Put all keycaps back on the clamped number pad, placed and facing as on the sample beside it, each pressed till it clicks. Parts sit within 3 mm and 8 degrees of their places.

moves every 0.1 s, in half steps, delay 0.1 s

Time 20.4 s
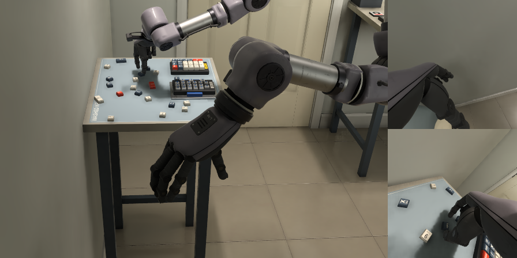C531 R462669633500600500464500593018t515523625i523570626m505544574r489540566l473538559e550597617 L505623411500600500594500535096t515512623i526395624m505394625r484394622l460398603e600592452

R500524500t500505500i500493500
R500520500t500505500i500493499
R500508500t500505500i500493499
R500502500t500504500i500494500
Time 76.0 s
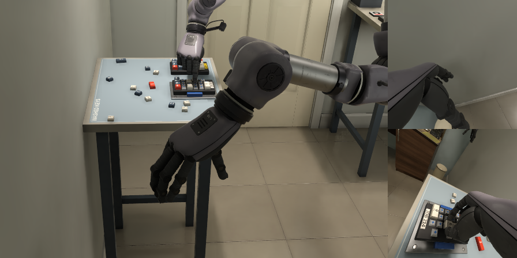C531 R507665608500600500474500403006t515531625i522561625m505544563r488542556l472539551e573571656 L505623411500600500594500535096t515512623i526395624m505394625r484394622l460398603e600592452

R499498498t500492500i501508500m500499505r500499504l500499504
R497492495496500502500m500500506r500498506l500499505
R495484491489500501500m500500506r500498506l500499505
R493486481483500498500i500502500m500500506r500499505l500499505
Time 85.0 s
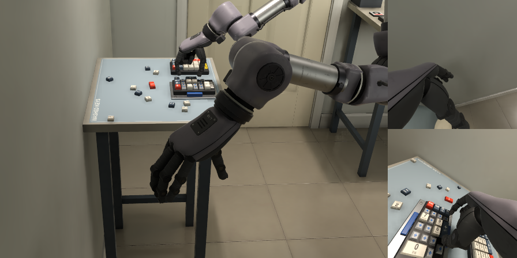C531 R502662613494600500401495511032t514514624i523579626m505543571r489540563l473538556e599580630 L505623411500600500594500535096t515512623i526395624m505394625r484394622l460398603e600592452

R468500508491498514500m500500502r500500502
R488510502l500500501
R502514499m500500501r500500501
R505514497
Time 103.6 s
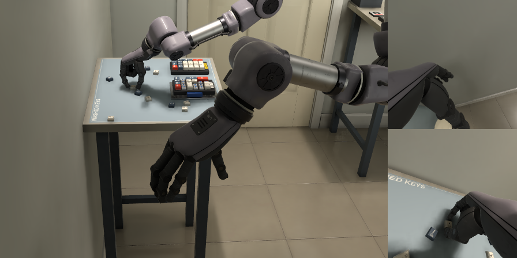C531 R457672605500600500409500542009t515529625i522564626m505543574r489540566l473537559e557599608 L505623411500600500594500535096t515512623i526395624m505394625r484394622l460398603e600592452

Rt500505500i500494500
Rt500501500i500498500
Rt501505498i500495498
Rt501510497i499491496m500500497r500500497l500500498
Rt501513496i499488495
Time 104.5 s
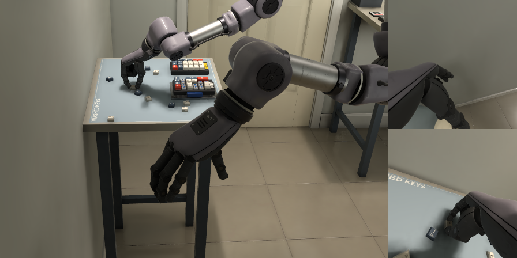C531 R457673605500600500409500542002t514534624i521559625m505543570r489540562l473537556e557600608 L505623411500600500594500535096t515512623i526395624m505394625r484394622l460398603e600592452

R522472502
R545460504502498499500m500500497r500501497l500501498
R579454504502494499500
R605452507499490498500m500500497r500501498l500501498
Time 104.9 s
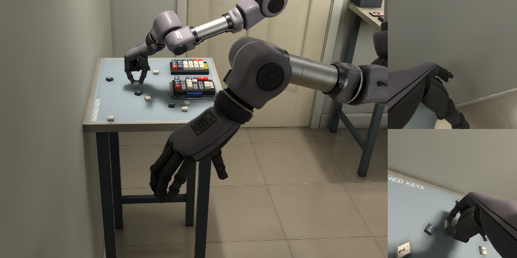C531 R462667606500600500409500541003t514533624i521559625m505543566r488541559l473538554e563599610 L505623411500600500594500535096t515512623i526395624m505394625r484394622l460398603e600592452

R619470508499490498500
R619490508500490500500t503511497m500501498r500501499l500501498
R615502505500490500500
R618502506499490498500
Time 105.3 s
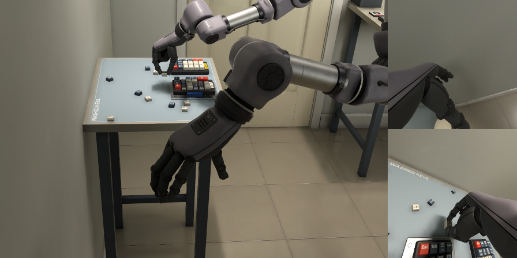C531 R486660607500600501406500534003t514533624i521559625m505544563r488542557l473539552e586592617 L505623411500600500594500535096t515512623i526395624m505394625r484394622l460398603e600592452

R615502508497490499500
R603502507498490501500
R579506504
R550510501500496500500
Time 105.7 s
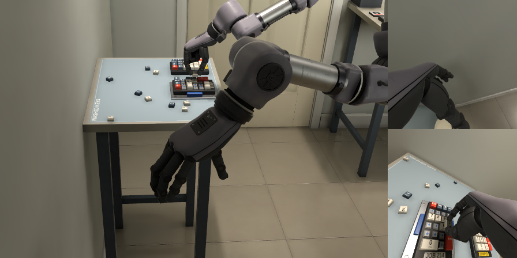C531 R510660609500600500404500527003t515533624i521559625m505544563r488542556l472539551e606579619 L505623411500600500594500535096t515512623i526395624m505394625r484394622l460398603e600592452

R522516500
R505518502
hold
hold
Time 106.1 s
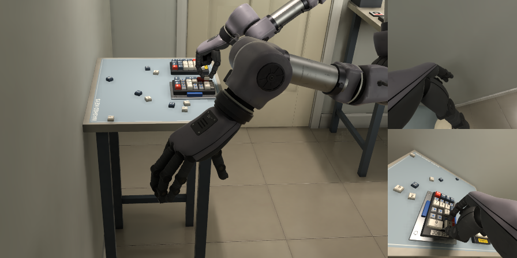C531 R517663609500600500403500525003t515533624i521559625m505544563r488542556l472539551e610576619 L505623411500600500594500535096t515512623i526395624m505394625r484394622l460398603e600592452

hold
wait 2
R500504500t501506498i499494498
R500508500t500499500i500499500
R500506500i500501500
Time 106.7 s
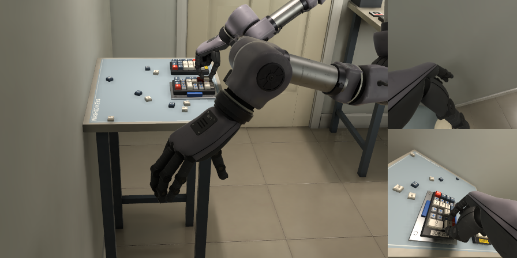C531 R517664609500600500403500526003t515533624i521559625m505544563r488542556l472539551e610576619 L505623411500600500594500535096t515512623i526395624m505394625r484394622l460398603e600592452

R500504500
Rt501500500i500501500
Rt500499500i500501500
Rt500495500i500505500m500500501
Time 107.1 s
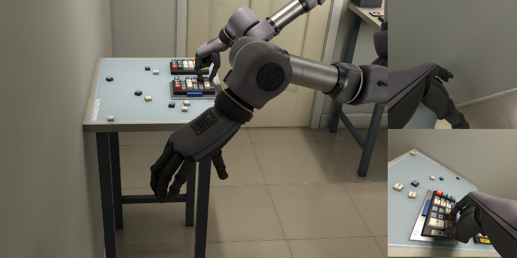C531 R517665609500600500403500526006t515531624i522561626m505544563r488542556l472539551e609577619 L505623411500600500594500535096t515512623i526395624m505394625r484394622l460398603e600592452

R500500500500498500500t500492500i501508500m500499505r500498504l500499504
R496492502500498504500m500500506r500498506l501498505
R491484505500500509500m500500506r500498506l500499506
R480484508498500517500m500500506r500500505l500499504
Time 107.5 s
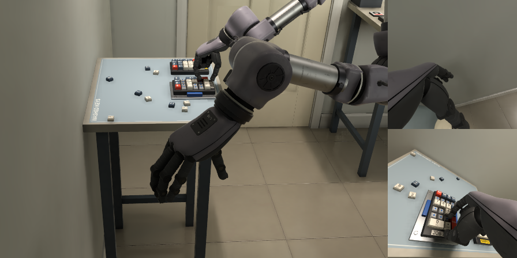C531 R517664609499600500403499525016t515524624i522568626m505544567r489541560l473538554e610576620 L505623411500600500594500535096t515512623i526395624m505394625r484394622l460398603e600592452

R470492511491500522500i500501500m500499505r500500504l500500503
R480502508
R495510503l500500501
R501514497498500501500
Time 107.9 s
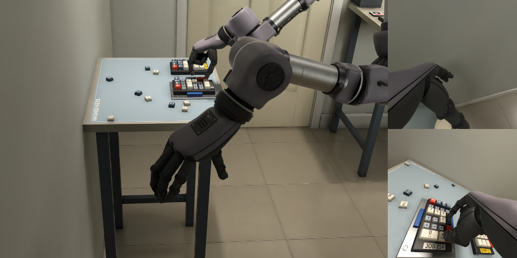C531 R512662611487599497404488525018t515523624i522570626m505543574r489540566l473538559e607575626 L505623411500600500594500535096t515512623i526395624m505394625r484394622l460398603e600592452

R504514498
R504516500
R504518498
R502518499t500498501
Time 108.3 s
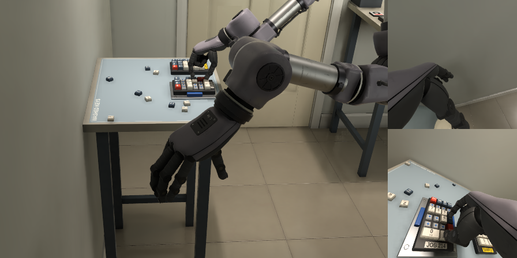C531 R512664611487599496404488525017t515525624i523570626m505543574r489540566l473537559e607575627 L505623411500600500594500535096t515512623i526395624m505394625r484394622l460398603e600592452

hold
Rt500496502
Rt500495502
R497514499t500494502
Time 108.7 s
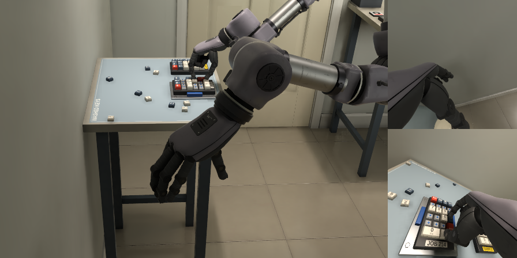C531 R513664611488599495404489525015t515526623i523570626m505543574r489540566l473537559e607575627 L505623411500600500594500535096t515512623i526395624m505394625r484394622l460398603e600592452

R496502500
R492490502503500501500t499493502
R480482510507490492500
R473480517510480481500t500499500
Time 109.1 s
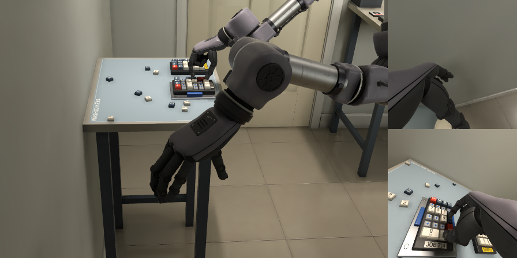C531 R512663611488599496404490525019t515522625i523570626m505543574r489540566l473537559e607575627 L505623411500600500594500535096t515512623i526395624m505394625r484394622l460398603e600592452

R458484524508464480500t500502499
R442494537505442488500t500503499
R430498552503430496500
R429498555500430500500
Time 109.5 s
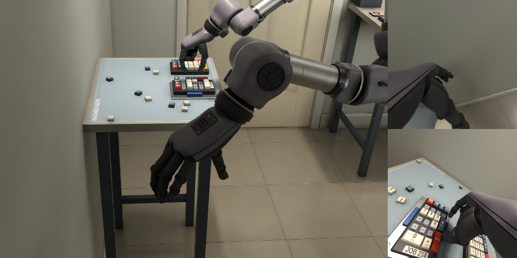C531 R504661616500600500400500497019t515522625i523570626m505543574r489540566l473537559e596575639 L505623411500600500594500535096t515512623i526395624m505394625r484394622l460398603e600592452

R438498546500436500500
R446500539500444500500
R451500537500452500500
R457502534500454500500
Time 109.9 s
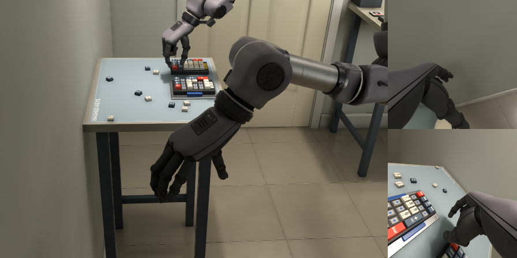C531 R489660627500600500413500451019t515523625i523570626m505543574r489540566l473537559e574566660 L505623411500600500594500535096t515512623i526395624m505394625r484394622l460398603e600592452

R457506534500456500500
R458510533501456497500
R458510531499456498500
R450514535500450500500
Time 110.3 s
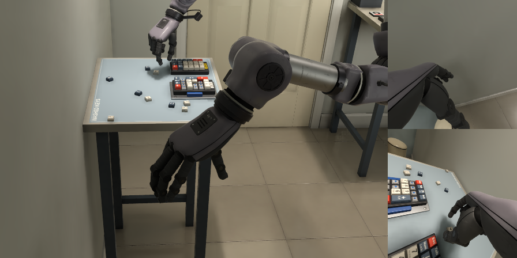C531 R480662635500600501434501425019t515523624i523570626m505543574r489540566l473537559e555561666 L505623411500600500594500535096t515512623i526395624m505394625r484394622l460398603e600592452

R442524541500442500500
R445530537499444498500
R457528527499456498500
R476522515500472500500
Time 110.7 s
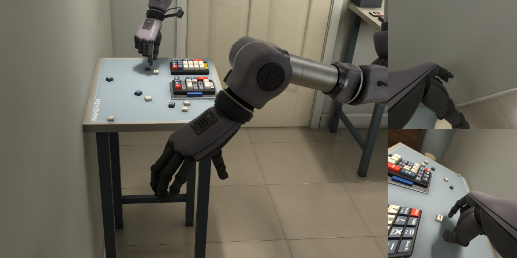C531 R468666643500600500468500405019t515523624i523570626m505543574r489540566l473537559e538571656 L505623411500600500594500535096t515512623i526395624m505394625r484394622l460398603e600592452

hold
R501506502
R501502502502500499500
hold
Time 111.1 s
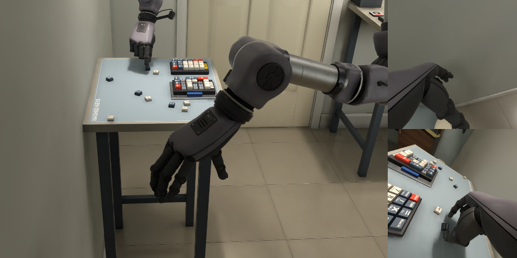C531 R465669645500600500480500402019t515523624i523570626m505543574r489540566l473537559e529575649 L505623411500600500594500535096t515512623i526395624m505394625r484394622l460398603e600592452

hold
hold
R501514502t500501500i500498500
R501524502t500505500i499495500
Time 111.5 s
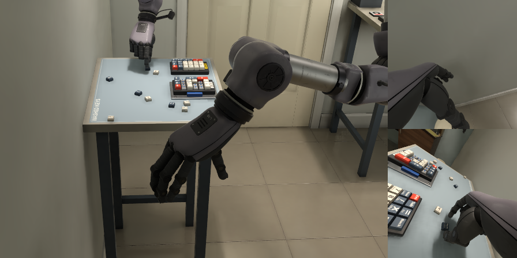C531 R465669645500600500480500402019t515523624i523570626m505543574r489540566l473537559e529575649 L505623411500600500594500535096t515512623i526395624m505394625r484394622l460398603e600592452

R501520497i499495500
R500510500t500505500i499494500
Rt500505500i499494500
Rt500505500i499494500
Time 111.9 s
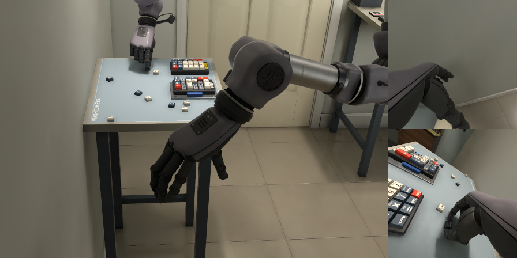C531 R465673645500600500480500402011t515528624i522564626m505543574r489540566l473537559e526577645 L505623411500600500594500535096t515512623i526395624m505394625r484394622l460398603e600592452

Rt500504500i499494500
Rt500501500i500497500
Rt501505499i500495498
Rt501510497i499491496m500500497r500500497l500500498
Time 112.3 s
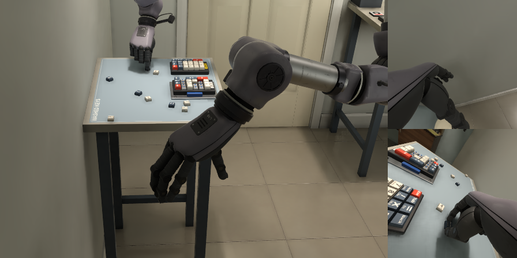C531 R465673645500600500480500402006t515530625i521559626m505543574r489540566l473537559e526577645 L505623411500600500594500535096t515512623i526395624m505394625r484394622l460398603e600592452

Rt501513496i499489495
Rm500500497r500500497l500500497
R500494500t502512497i499489496m500500497r500500497
R501486497t503511497m500500497l500500498
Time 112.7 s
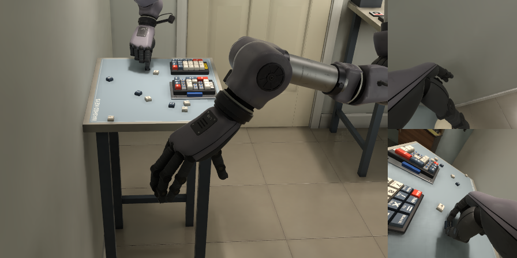C531 R465673645500600500480500402003t513533624i521558625m505543570r489540562l473537557e526577645 L505623411500600500594500535096t515512623i526395624m505394625r484394622l460398603e600592452

R511472486m500500497r500500497l500500498
R525460467
R545454439500502500500i499488496m500500497r500501497l500501498
R560452415500504500500
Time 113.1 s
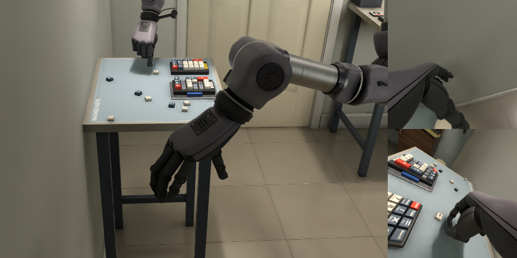C531 R469666640500600501480501402003t514533624i521558625m505543567r489540559l473537554e534574652 L505623411500600500594500535096t515512623i526395624m505394625r484394622l460398603e600592452

R568468401
R567490402497502499500m500501498r500501498l500501498
R566500401497504499500
R566500401498504501500
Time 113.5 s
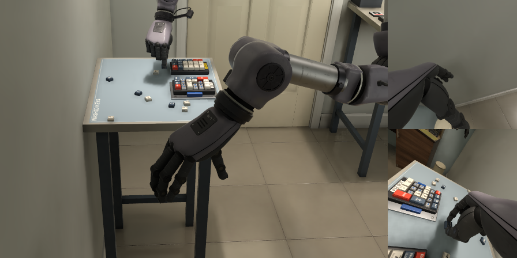C531 R483660620501600501478501403003t514533624i521558626m505544564r488542556l473539552e550568660 L505623411500600500594500535096t515512623i526395624m505394625r484394622l460398603e600592452

R564500406
R558500416498502501500t503512497m500501499r500501500l500501499
R544504437
R527510461499502498500
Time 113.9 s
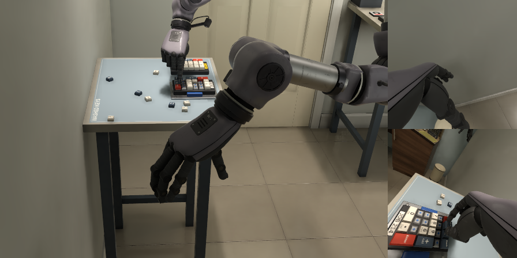C531 R496660601500600500475500403003t514533624i521558626m505545563r488543556l472540551e566576652 L505623411500600500594500535096t515512623i526395624m505394625r484394622l460398603e600592452

R510516481
R503516494
R500510500
hold
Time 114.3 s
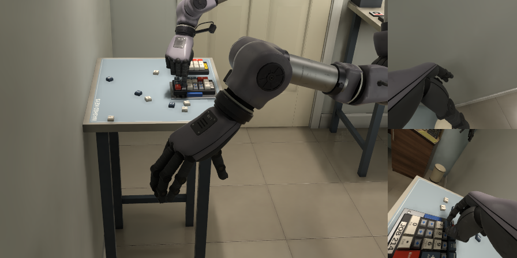C531 R499663597501600500475500403004t514533624i521558626m505545562r488543556l472540551e571581646 L505623411500600500594500535096t515512623i526395624m505394625r484394622l460398603e600592452

hold
R500500500
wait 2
R500504500501502502500t502506498i500494498
R500506500501506502500t501500500i500499500
R500506500t500499500i500501500
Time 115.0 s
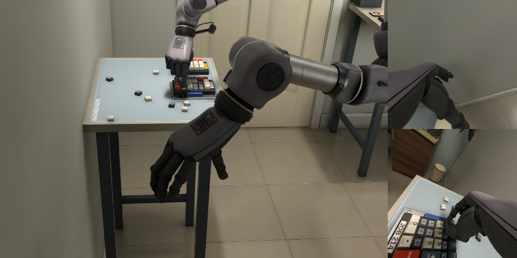C531 R498664597500600500474500403004t514533624i521558626m505545562r488543556l472540551e571581645 L505623411500600500594500535096t515512623i526395624m505394625r484394622l460398603e600592452

R500504500
R500502500t500499500i500501500
hold
Rt500495500i501505500m500500501
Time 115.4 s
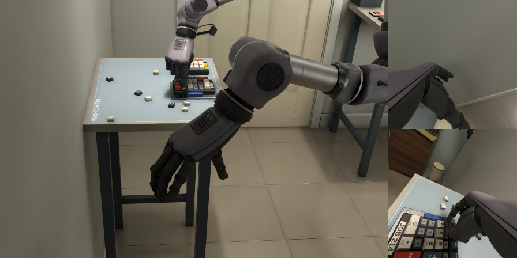C531 R498665597500600500472500404007t514531625i522560626m505545562r488543556l472540551e572582644 L505623411500600500594500535096t515512623i526395624m505394625r484394622l460398603e600592452

Rt501493500i501508500m500499505r500498505l500499504
R498492496496500500500t501493500i501509500m500499506r500497506l501498506
R495484491489500501500t500497500m500500506r500498507l501498506
R491486482483500498500t500499500m500500506r500499505l500499504
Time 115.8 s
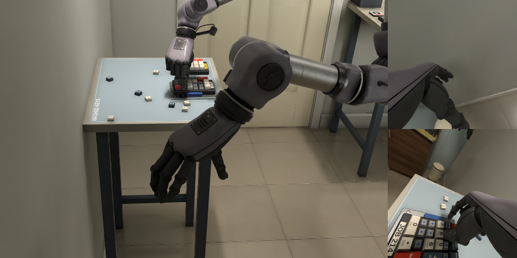C531 R499664596500600499472499404017t515524625i522567626m505544567r489541560l473539554e572582645 L505623411500600500594500535096t515512623i526395624m505394625r484394622l460398603e600592452

R488492472480498492500m500499505r500500504l500500503
R489500479486498494500l500500502
R495508491m500500502
R504514500
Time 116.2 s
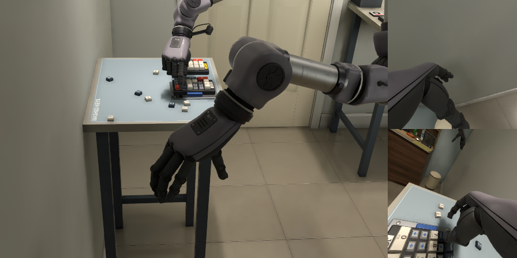C531 R496662592503599487473488405019t515523625i523570626m505543573r489540566l473538559e567582646 L505623411500600500594500535096t515512623i526395624m505394625r484394622l460398603e600592452

R504514500
R504518500
R506520499t500499500
hold
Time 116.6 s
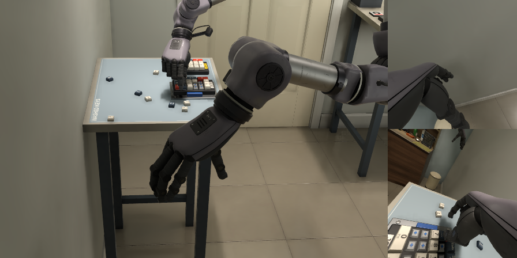C531 R497664592503599487473489404017t515525624i523570626m505544574r489540566l473538559e568583645 L505623412500600500594500535096t515512623i526395624m505394625r484394622l460398603e600592452

R507518496
Rt499497501
Rt499496501
R507514496
R503502496t499496502
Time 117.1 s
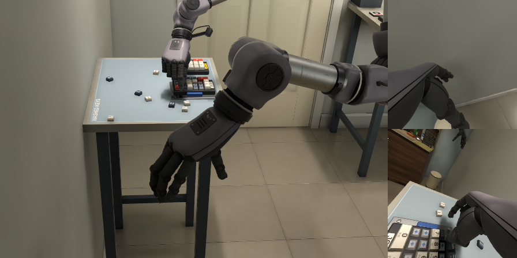C531 R497664592503599488473490404017t515525623i523570626m505544574r489540566l473538559e568583644 L504623412500600500594500535096t515512623i526395624m505394625r484394622l460398603e600592452

R499490494498502501500t499496502
R494482480511506503500t500496501
R486480464525512505500t501500500
R475494443521522505500t501502499
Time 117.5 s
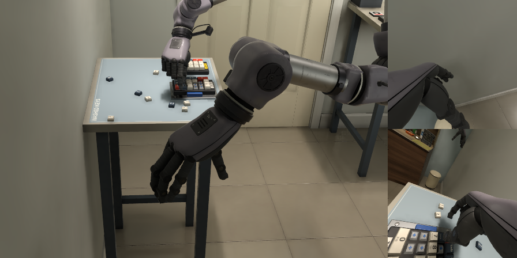C531 R496662591502600491471492405021t514521625i523570626m505544574r489540566l473538559e569584643 L505623411500600500594500535096t515512623i526395624m505394625r484394622l460398603e600592452

R469510435508526503500
R474524446503522501500
R483532464501514502500
R493532483
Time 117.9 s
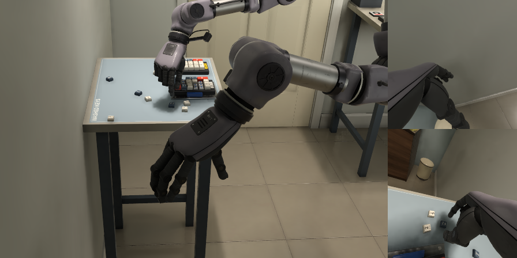C531 R491664579500600500456501410019t515523624i523570626m505544574r489540566l473538559e574594622 L505623411500600500594500535096t515512623i526395624m505394625r484394622l460398603e600592452

R498524496500502500500
R498512501
R500504500
hold
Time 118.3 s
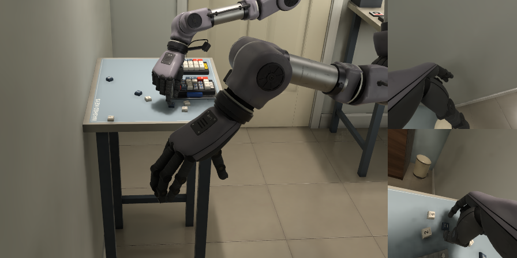C531 R490669577500600500453500412019t515523624i523570626m505544574r489540566l473538559e573596617 L505623411500600500594500535096t515512623i526395624m505394625r484394622l460398603e600592452

hold
hold
R500514500t500503500i500494499
R500524500t500504500i500493499
R500520500t500504500
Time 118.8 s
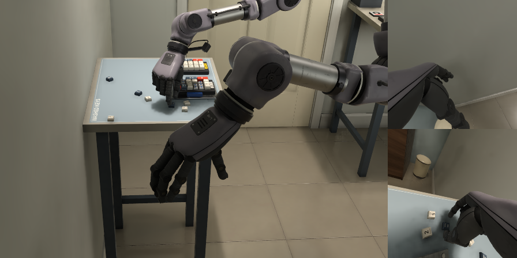C531 R490670577500600500453500411018t515524624i522569626m505544574r489540566l473538559e573596617 L505623411500600500594500535096t515512623i526395624m505394625r484394622l460398603e600592452

R500510500t500504500i500496500
Rt500504500i500497500
Rt500504500i500496500
Rt500504500i500496500
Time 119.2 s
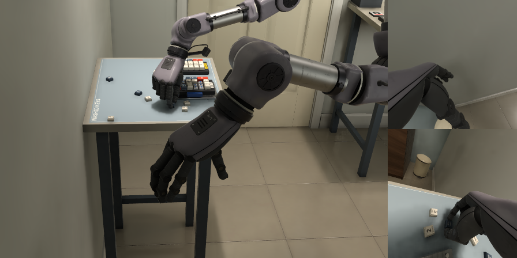C531 R490673577500600500453500411009t515529624i522562625m505544574r489540566l473538559e572596616 L505623411500600500594500535096t515512623i526395624m505394625r484394622l460398603e600592452

Rt500504500i500496500
Rt500502499i500498499
Rt501506498i500495498m500500498r500500499l500500499
Rt501510497i499491496m500500497r500500497l500500497
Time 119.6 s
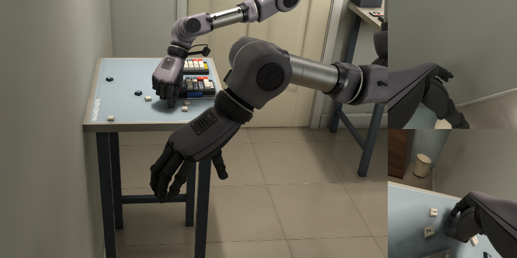C531 R490673577500600500453500411005t515531624i522559626m505544574r489540566l473538559e572596616 L505623411500600500594500535096t515512623i526395624m505394625r484394622l460398603e600592452

Rt501510497i499490496m500500497
R500494500t501510497m500500497r500500497l500500498
R500484500m500500497r500500497l500500498
R500470500m500500497l500500498
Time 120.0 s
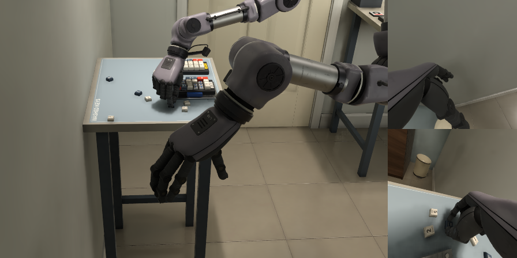C531 R490672577500600500453500411003t514533624i521558625m505544571r489540563l473538556e572596616 L505623411500600500594500535096t515512623i526395624m505394625r484394622l460398603e600592452

R500460504m500500497r500500497l500500498
R503452523500496500500
R508452546500492500500m500500497r500501497l500501498
R516472579500486500500
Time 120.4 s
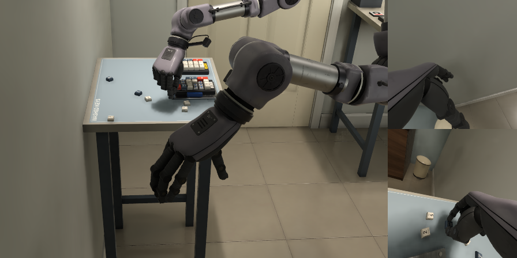C531 R490664578500600501454500411003t514533624i521558625m505544567r489540559l473538554e574594621 L505623411500600500594500535096t515512623i526395624m505394625r484394622l460398603e600592452

R523490605498480501500t503509498m500500497r500501498l500501498
R524498616497478499500
R522502608499480498500
R516506579500484500500t502510497m500501499r500502499l500501499
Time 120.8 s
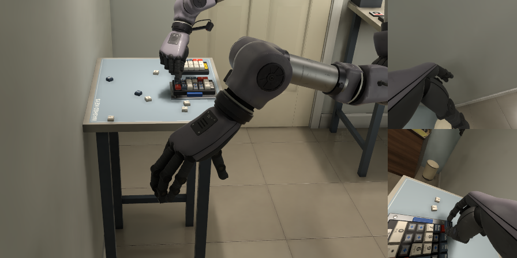C531 R495660599500600500467500406003t515533624i521558625m505544564r488541557l473539552e569579649 L505623411500600500594500535096t515512623i526395624m505394625r484394622l460398603e600592452

R512510550500490500500
R507516521
R503518505
hold
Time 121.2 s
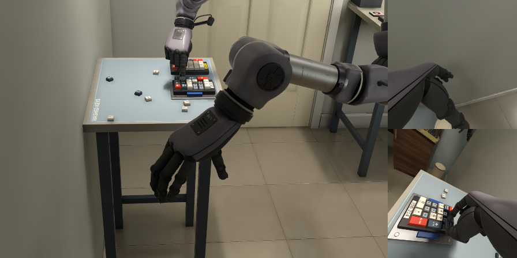C531 R497662611500600500474500403004t515533624i521558625m505545563r488543556l472540551e564569659 L505623411500600500594500535096t515512623i526395624m505394625r484394622l460398603e600592452

hold
R498500501
hold
hold
